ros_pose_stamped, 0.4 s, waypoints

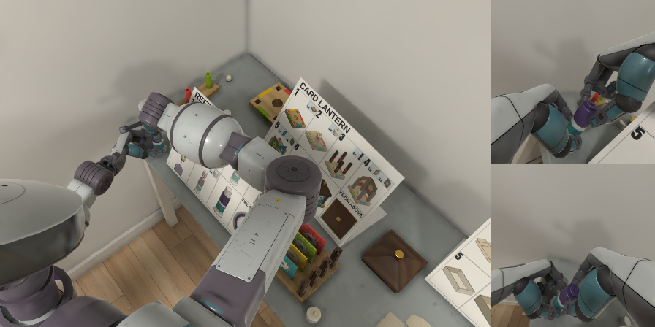R 589 361 101, 0 0 -100, 61 79 0, 16, tips 20 32 153, 23 82 154, 9 54 84. L 580 364 34, 71 -49 -50, -57 -82 0, 15, tips 22 -34 153, 23 -83 154, 9 -56 79. Base. Camera 74 -327 1191, 44 29 -85, 55 -83 0
right_pose: {position: {x: 0.5890, y: 0.3608, z: 0.1011}, orientation: {x: -0.324, y: -0.946, z: -0.001, w: 0.002}}
right_gripper: {position: 0.0159}
right_thumb: {thumb_x: 0.0200, thumb_y: 0.0317, thumb_z: 0.1527}
right_index: {index_x: 0.0230, index_y: 0.0821, index_z: 0.1541}
right_middle: {middle_x: 0.0087, middle_y: 0.0539, middle_z: 0.0836}
left_pose: {position: {x: 0.5802, y: 0.3641, z: 0.0339}, orientation: {x: 0.827, y: -0.260, z: 0.476, w: 0.148}}
left_gripper: {position: 0.0150}
left_thumb: {thumb_x: 0.0217, thumb_y: -0.0339, thumb_z: 0.1527}
left_index: {index_x: 0.0228, index_y: -0.0826, index_z: 0.1542}
left_middle: {middle_x: 0.0085, middle_y: -0.0560, middle_z: 0.0786}
base: {forward: 0.0000, left: 0.0000, turn_left: 0.000}

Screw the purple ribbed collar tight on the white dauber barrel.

right_pose: {position: {x: 0.5894, y: 0.3619, z: 0.1021}, orientation: {x: -0.651, y: -0.759, z: -0.005, w: -0.001}}
right_gripper: {position: 0.0014}
right_thumb: {thumb_x: 0.0233, thumb_y: 0.0443, thumb_z: 0.1499}
right_index: {index_x: 0.0239, index_y: 0.0722, index_z: 0.1512}
right_middle: {middle_x: 0.0087, middle_y: 0.0549, middle_z: 0.0793}
left_pose: {position: {x: 0.5806, y: 0.3635, z: 0.0326}, orientation: {x: 0.827, y: -0.260, z: 0.476, w: 0.147}}
left_gripper: {position: 0.0000}
left_thumb: {thumb_x: 0.0225, thumb_y: -0.0578, thumb_z: 0.1457}
left_index: {index_x: 0.0269, index_y: -0.0558, index_z: 0.1453}
left_middle: {middle_x: 0.0086, middle_y: -0.0552, middle_z: 0.0792}
base: {forward: 0.0001, left: 0.0000, turn_left: 0.000}
